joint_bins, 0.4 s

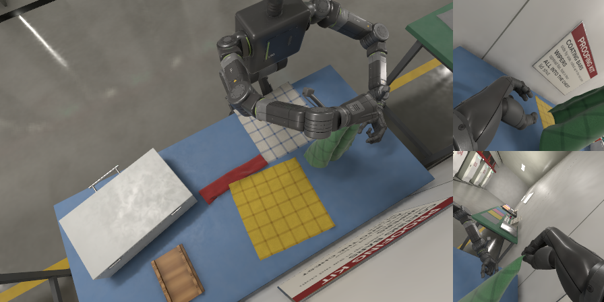R joints 108 20 -64 42 135 -79 -51, 577 -49 1311, 5 55 -83, 8 83 56, 0, tips 14 44 124, 22 50 126, 5 44 124, -10 43 56, -22 42 51. L joints 57 50 -70 89 4 9 150, 592 122 988, 14 -99 -9, -99 -14 0, 34, tips 15 -23 124, 23 -71 125, 6 -72 125, -10 -40 66, -21 -39 59. Torso joints 289. Base. Camera 760 -576 2019, -36 13 -92, 48 88 -6

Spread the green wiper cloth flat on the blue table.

128 128 128 128 128 128 128 0 128 128 128 128 128 128 128 128 128 128 128 128 128 128 128 120 111 140 139 127 93 119 70 128 125 128 128 129 128 128 130 128 128 127 128 128 128 128 128 128 128 128
